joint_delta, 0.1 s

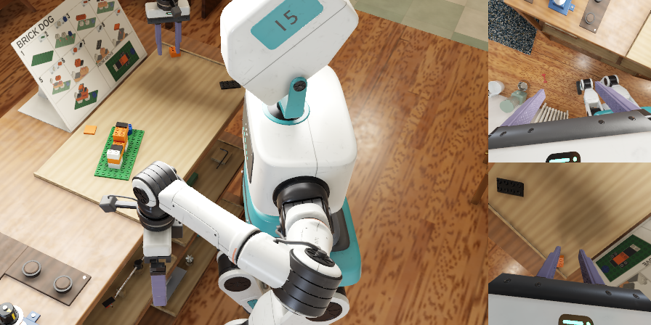R joints 99 94 -101 75 91 -88 -119, 322 -668 70, 0 1 -100, 99 16 0, 46. L joints -14 127 36 119 -50 87 -136, 337 283 269, 0 0 -100, 0 -100 0, 128. Torso joints 321. Base. Camera 300 973 1338, -10 -67 -74, -99 8 7

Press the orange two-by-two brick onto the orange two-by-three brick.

R483488498408510518384500
